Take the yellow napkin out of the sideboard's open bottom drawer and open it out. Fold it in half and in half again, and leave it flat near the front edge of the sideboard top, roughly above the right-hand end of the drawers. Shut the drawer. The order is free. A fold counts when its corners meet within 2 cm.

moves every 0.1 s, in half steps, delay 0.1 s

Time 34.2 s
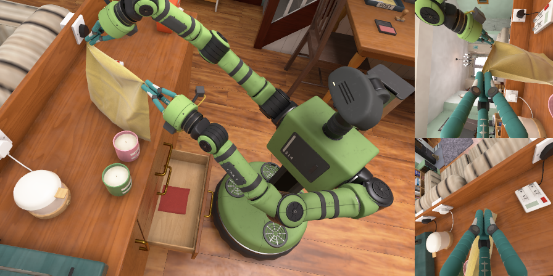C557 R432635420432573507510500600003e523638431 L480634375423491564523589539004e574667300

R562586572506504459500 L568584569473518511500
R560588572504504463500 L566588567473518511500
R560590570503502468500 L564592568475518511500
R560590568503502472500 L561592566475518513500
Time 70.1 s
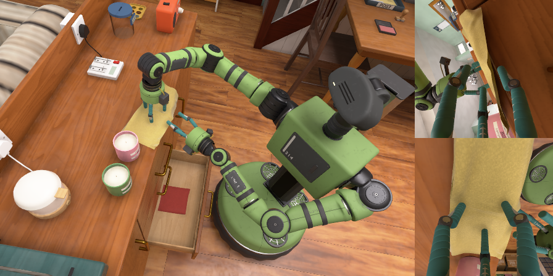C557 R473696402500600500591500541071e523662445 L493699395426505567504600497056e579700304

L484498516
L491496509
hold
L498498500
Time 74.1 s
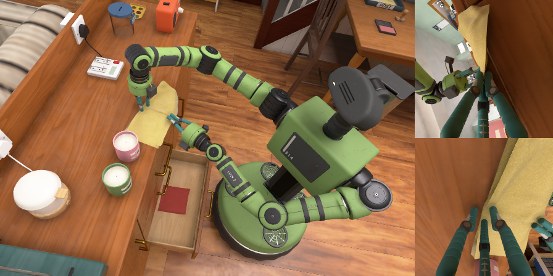C557 R462695409499600500591501541024e520661441 L490699398425505566504600497005e579700307

hold
hold
R498502502
hold
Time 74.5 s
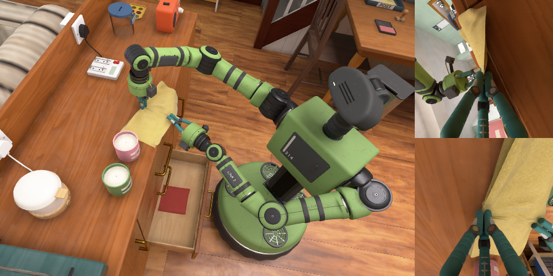C557 R462696408500600500591500541003e520661441 L490699398425505566504600497005e579700307

hold
hold
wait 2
R502476504 L502474502498504496500
R507450507500502500500 L506444503495506494500
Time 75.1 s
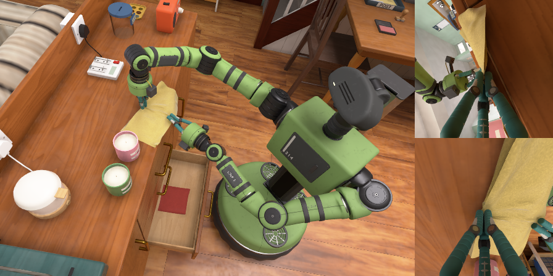C557 R462696409500600500591500541003e520661441 L490699398425505566504600497005e578699307

R511426509500504502500 L510418503493508495500
R515418508500506502500e503460494 L515410504495510494500
R517416510500506500500e510444495 L515410504495510492500e484392480
R515416512500506500500e516430496 L513410507497510492500e489388487
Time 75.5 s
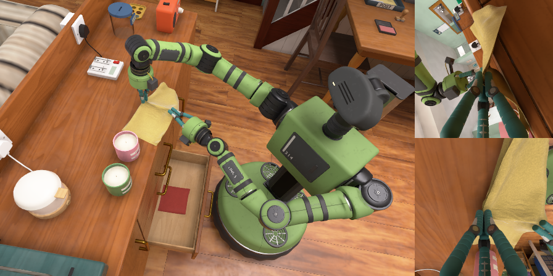C557 R464683410499600500592501539003e521655440 L492684398429510570507600493005e574682303

R518412518500506498500e524420495 L515406508497508490500
R520408520500508500500e527414493 L517404510499508490500
R522404522500508500500e533412488 L517402512499508490500
R522406522502508500500e535414484 L517406512501508490500e517376512
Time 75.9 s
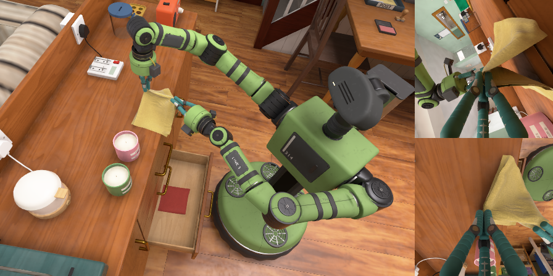C557 R467670413500600499593500536003e525642439 L494671400433514573511599492005e574662302

R520420520502508500500e532426482 L515418510501506490500
R516438516e526442483 L513438509
R509462511500504500500 L506462503500502496500
R503482506
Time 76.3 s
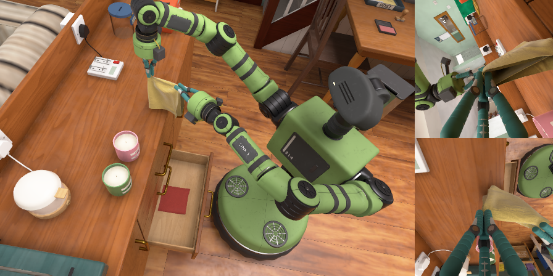C557 R470657416500600500595500532003e530631436 L497658401436517575516598491005e578645304

hold
hold
L500500500
hold
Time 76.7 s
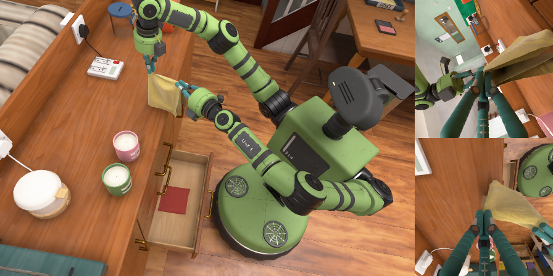C557 R470656416500600500595500531003e530631435 L497656401436517575516598491005e578643305

hold
hold
hold
hold
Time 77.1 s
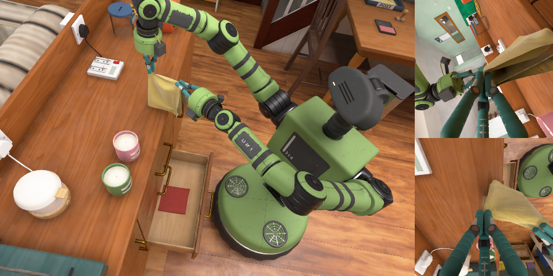C557 R470656416500600500595500532003e530631435 L497656401436517575516598491005e578643305

hold
hold
hold
hold
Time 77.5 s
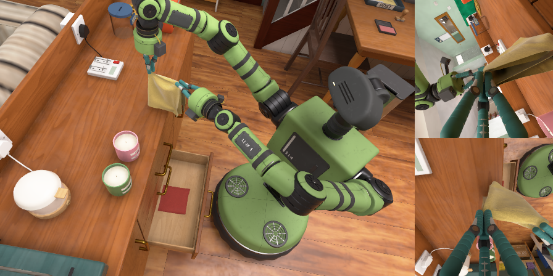C557 R470656416500600500595500532003e530631435 L497656401436517575516598491005e578643305

hold
hold
hold
hold
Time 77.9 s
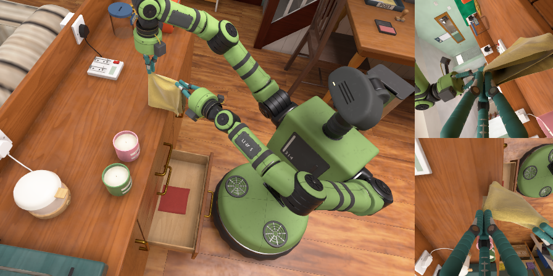C557 R470656416500600500595500532003e530631435 L497656401436517575516598491005e578643305

hold
hold
hold
hold
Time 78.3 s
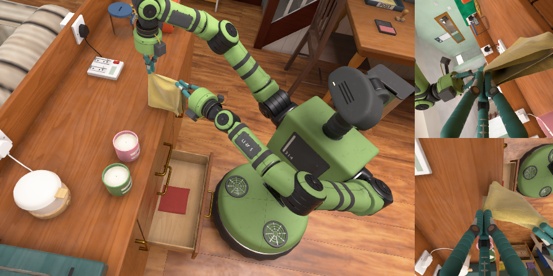C557 R470656416500600500595500532003e530631435 L497656401436517575516598491005e578643305

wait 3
R507510513500510500500 L500510502502500498500
R515520525500518500500 L500520500505498493500
R517534526500520500500 L500532500509498487500
R512542515500514500500 L498538496512496483500
R499544494e494534521 L492540485516494476500
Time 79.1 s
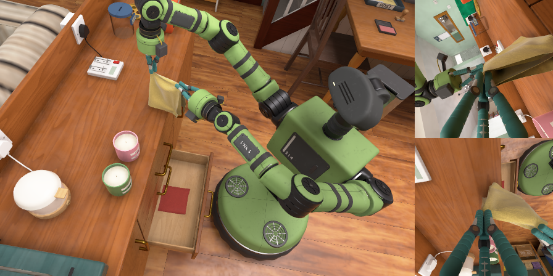C557 R473660419499600500597501523003e531635442 L497660401436518575522597495005e577648304

R487544475e484530502 L487540473519492470500e496530482
R477540458e474526483 L482538462522492463500e500518482
R472536447e473516471 L477536454522490461500e500520478
R470536441498500500500e474508467 L475536450524490461500e497534476
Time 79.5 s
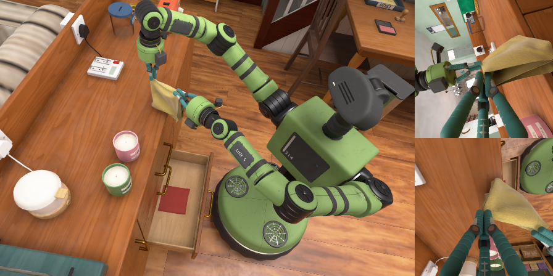C557 R470667414500600500598500522003e528639440 L494667396437522574540591507005e576653301

R467536439496500502500 L477536450524488459500e495546476
R470538441 L477540452524488459500e498548478
R470540443494500503500 L479540454524488459500e500544480
R470542445494500503500 L477542452524488461500
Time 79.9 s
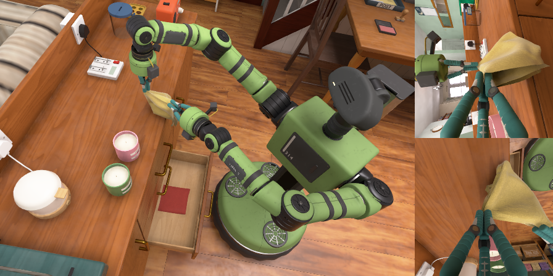C557 R465672406499600499598501522003e524640435 L491672389437526573557580520004e575660297

R470542445494502503500 L477542452526488461500
R470544443494502505500 L477544452526486461500
R470544443494502505500 L477544452526486461500
R470544443492502505500 L477544452526486463500
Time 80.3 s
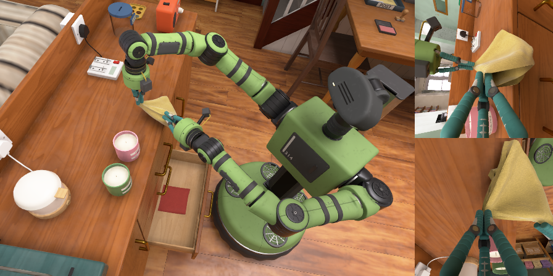C557 R460680396498600496598503521003e521641429 L486679382438530573571562535004e575668295

R470544443492502505500 L477542452528486465500
R470544443492504505500 L477542450530486465500
R470544441492504505500 L477544450530484465500
R470540441490506505500 L477542450530484465500
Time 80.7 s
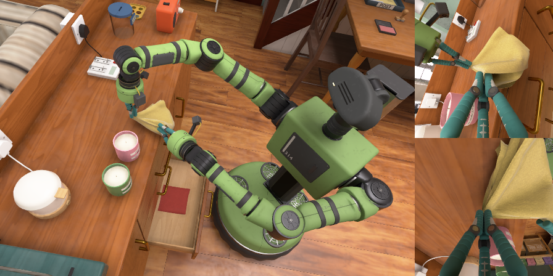C557 R455687387496600492598506520003e517644424 L482686374439531573578539549004e576675294

R470536441490508505500 L477540450529486467500
R472528449490508505500 L479530454525488471500
R477520458492508505500 L484522463520490478500
R485512473 L490512479513494487500
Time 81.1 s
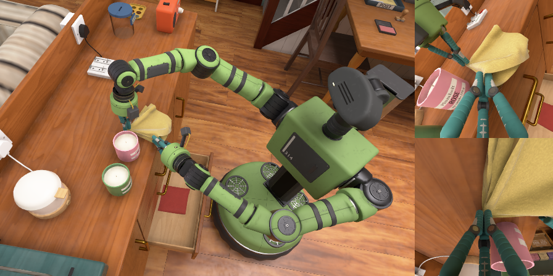C557 R451693377493599488598508515003e515646418 L478693366438531573578516560004e576681294

R491504489
hold
hold
hold
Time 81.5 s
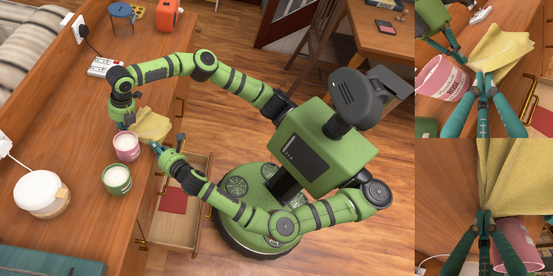C557 R450694375492599486599510514003e515647416 L477694364438530572578510562004e576682294

R498504502
R498508502500500500517 L502498502498500500513
R498510504
L502498500
hold
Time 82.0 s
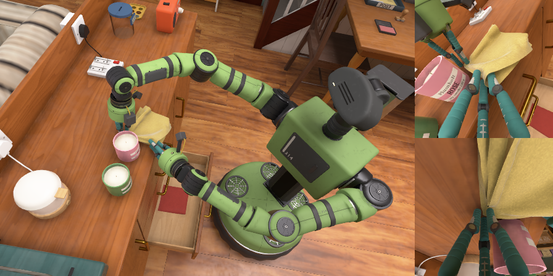C557 R449695375492599486599510514020e514647417 L477694364438531572578510562017e576681294

hold
hold
hold
R500476504 L514492482
R503448506502500500507 L530484463500500500506e520484442
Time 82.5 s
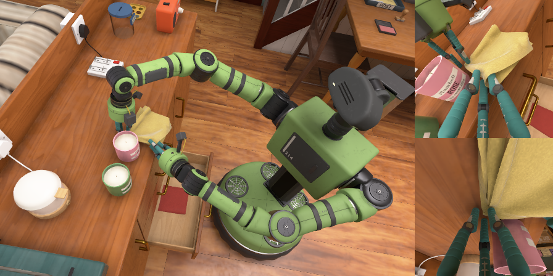C557 R449694375492599486599510514020e514647417 L478693364438531572578510562017e577681293

R513426513504498500500 L550476442499500506500e535480410
R528422519508494497517 L565474433495502513513
R550440533512488495500 L577480431492502523500
R563462542515486492513 L583486429487504532503
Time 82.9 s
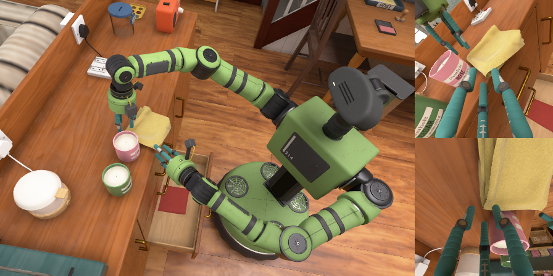C557 R453683378494599489598508517037e516642417 L487690353436528572577516562031e583678277

R577492542517484492500 L589494432486504534500
R582514537515486494508 L590496438484502534500
R573526528513488495500e519508564 L579498451485502528500
R559526522510490495500e515508549 L560498463488502521500
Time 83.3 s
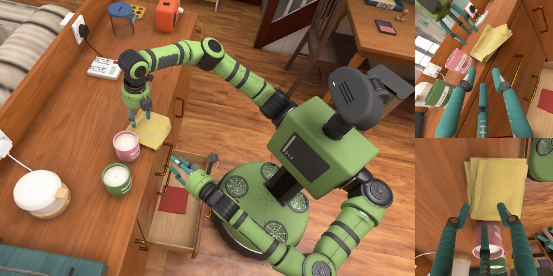C557 R467683384498600498597503526056e520642428 L502689341432522570572537559034e596677261

R534516512 L536498480
R517510506 L517502490
hold
L500502502498500500500
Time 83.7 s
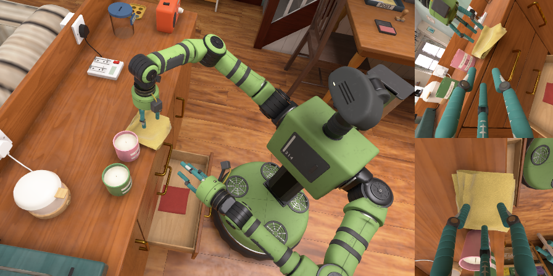C557 R470685385499600500596501528056e521643432 L506689339432521570571541557034e601677257

R500500500 L500500502
hold
hold
hold
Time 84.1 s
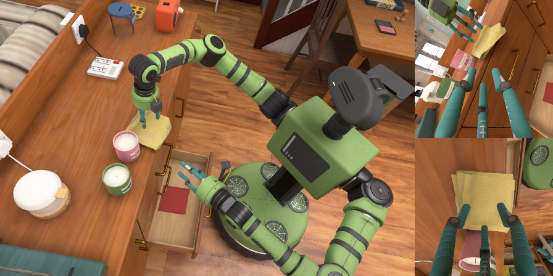C557 R470685385500600500596500528056e521643432 L506689340432521570571541557034e600676257

R502524500
R502546500
R504560500
R502552500
R502536500
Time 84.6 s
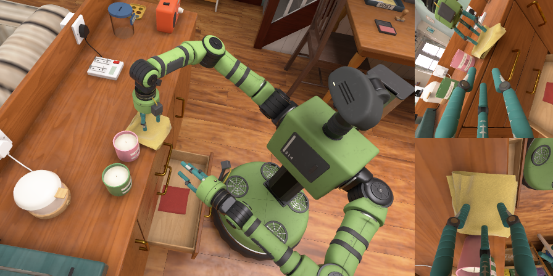C557 R471693385500600500596500528056e520646434 L506689340432521570571541557034e600676257

R500522500
R500512500
hold
hold
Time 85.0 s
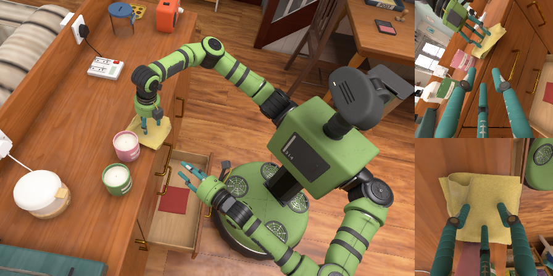C557 R471695385499600500596501528056e520647434 L506689339432521570571541557034e600676257

hold
hold
R496502504
R486502524500494500500
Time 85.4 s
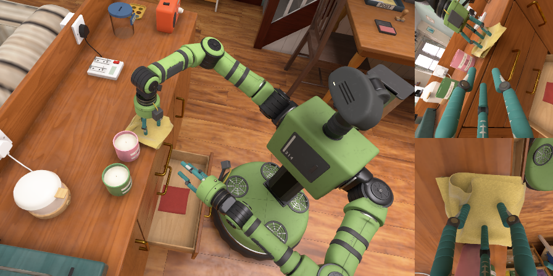C557 R471695385499600500596501528056e520647434 L506689340432521570571541557034e600676257

R475502549500488500500
R467502568500484500500e508508521
R466502576500484500500
R470502578500484500500
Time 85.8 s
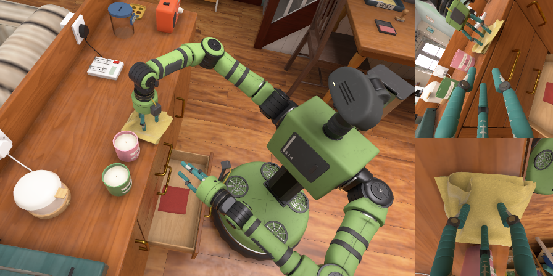C557 R467695393499600500594501534056e521649437 L506689340432521570571541557034e600676257

R476502581500484500500
R485502582500484500500
R493502585500484500500
R499502585500484500500
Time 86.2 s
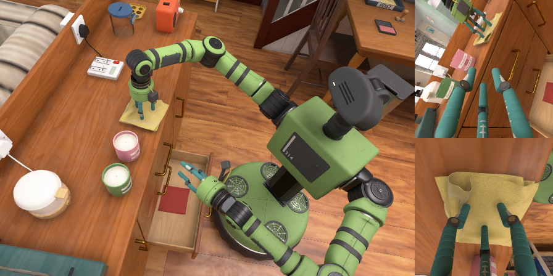C557 R464695407500600499590501543056e523652442 L506689340432521570571541557034e600676257

R501502582500484500500
R501502570502486500500
R500502556502490500500
R500502534502494500500
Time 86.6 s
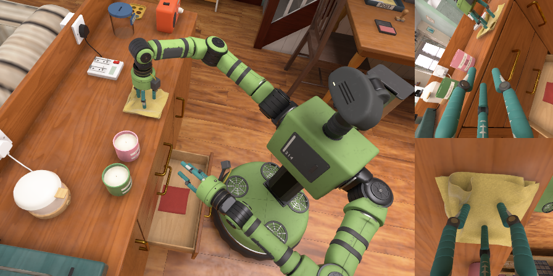C557 R464695420499600500586501551056e526655448 L506689340432521570571541557034e600676257

hold
hold
hold
hold
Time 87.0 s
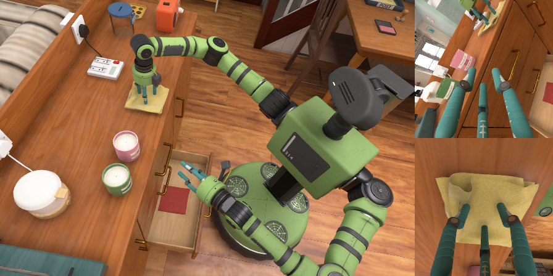C557 R464695422499600500586500552056e527656448 L506689339432521570571541557034e600676257

R500476502500500500504
R502450504498500500510
R516438518488504501500
R534446537476510503506
R548468557466516502500
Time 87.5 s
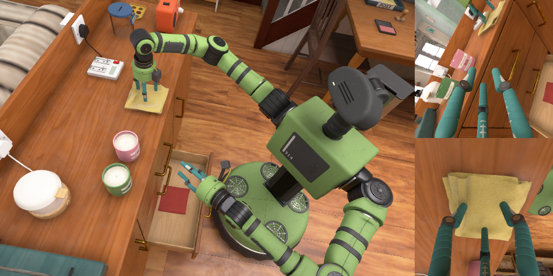C557 R465688423499600497586502551068e528655450 L506689339432521570571541557034e600676257

R553486567460518502506
R544500552468514501500
R530502533478508500500
R518500520488506501500
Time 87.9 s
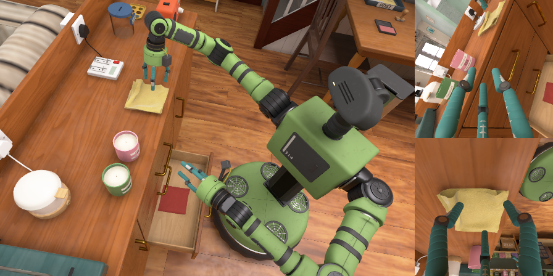C557 R474686433496597477590514541078e535666459 L506689340432521570571541557034e600676257

R514498517490504499500e511518511
R514498519492506501500
R514500519490504499500 L500500500
R514500517492504501500
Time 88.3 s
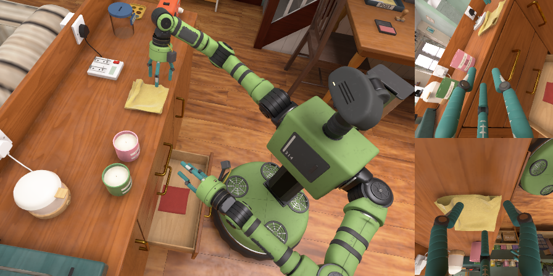C557 R476685436495596471591516538078e537669461 L506689340432521570571541557034e600676257

R514500515492504499500
R514500515492504501503e522500518 Le500500498
R516500520488506501500
R523500528484506502500
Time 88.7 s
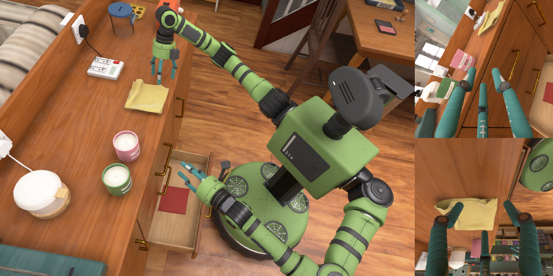C557 R479686438494594466592518534081e541670463 L506689339432521570571541557034e600676257

R521498526484506502500
hold
R505500506
hold
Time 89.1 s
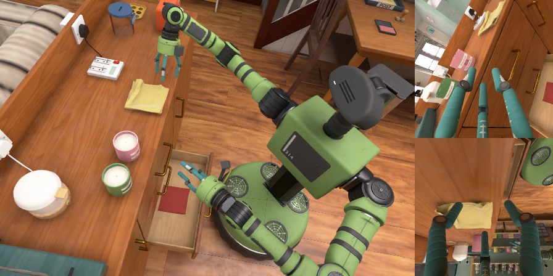C557 R481685442492591460593522530081e544672466 L506689339432521570571541557034e600676257

hold
hold
R495502494493520487500
R491502489485540475500
R486504483478556466500
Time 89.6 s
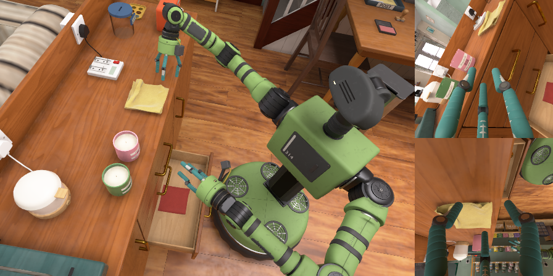C557 R481686441493590457596517522081e544672465 L506689339432521570571541557034e600676257

R486504481478562464500
R486504481476562464500
R486504481476562462500
R486504481476562462500
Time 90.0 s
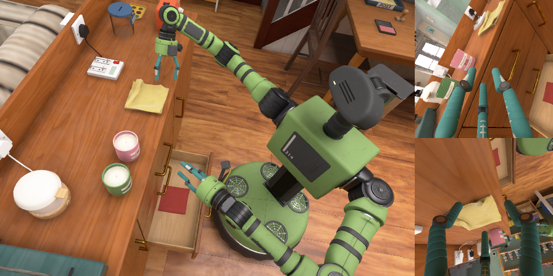C557 R479686438494585448599498486081e543671465 L506689339432521570571541557034e600676257

R486506481476562462500
R486506479476560464500
R488510479478556468500
R492514479486538477500
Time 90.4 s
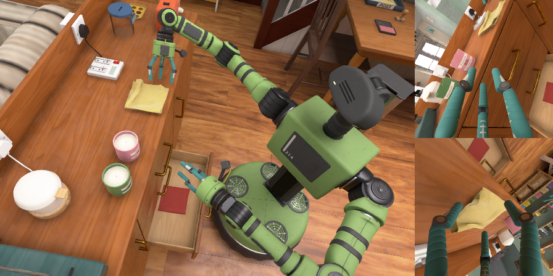C557 R476687435492579440588477458081e544672466 L506689339432521570571541557034e600676257

R494514483
R499510488498506496500
hold
hold
